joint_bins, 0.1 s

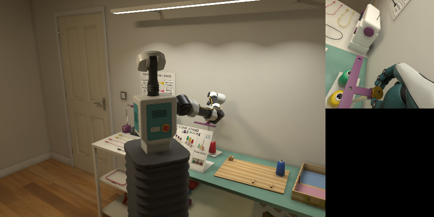R joints 30 62 64 73 -75 -35, 458 -640 269, 0 0 -100, 98 19 0, 27, tips 15 26 124, 24 67 126, 7 67 126, -10 40 66, -21 39 59. Torso joints 451. Base. Camera -1302 430 912, 90 -34 -26, -36 -93 -2

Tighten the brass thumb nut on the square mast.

122 130 133 128 133 138 23 128 121 128 128 126 128 128 125 128 128 128 128 128 128 128 128 128 128 128
